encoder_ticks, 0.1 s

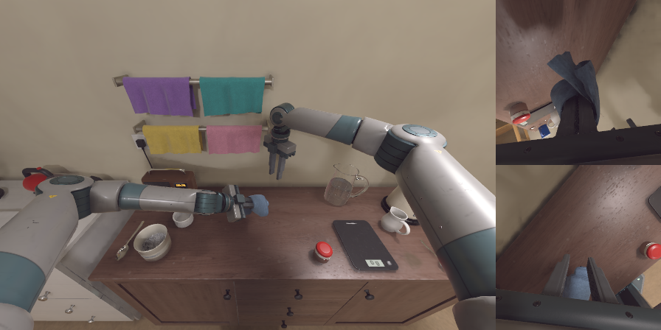R joints 95 22 -92 76 94 -91 107, 710 -120 356, 0 0 -100, -80 -59 0, 35. L joints 79 34 -104 113 24 -28 -151, 630 -47 256, 45 -72 -53, 88 25 41, 3. Torso joints 751. Base. Head 0 35. Camera 145 0 801, 82 0 -58, 0 -100 0
3130,2301,999,2912,3121,1016,3267,35,2944,2436,859,3331,2322,1730,335,3,751,0,0,2048,2048,2445

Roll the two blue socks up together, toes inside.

3127,2321,997,2921,3119,1019,3267,35,2988,2399,801,3319,2269,1733,333,5,752,0,0,2048,2047,2445
